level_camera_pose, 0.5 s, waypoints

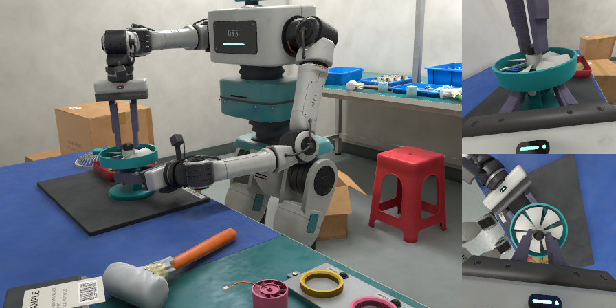R -287 313 1251, -1 100 0, -100 -1 -10, 33. L -294 400 1256, -78 16 60, 61 0 80, 59. Base. Camera 463, -1 27 96, 100 5 0
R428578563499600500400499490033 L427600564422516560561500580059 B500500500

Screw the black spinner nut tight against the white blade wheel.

R428578563500600500462500407033 L427600564422517560561499580049
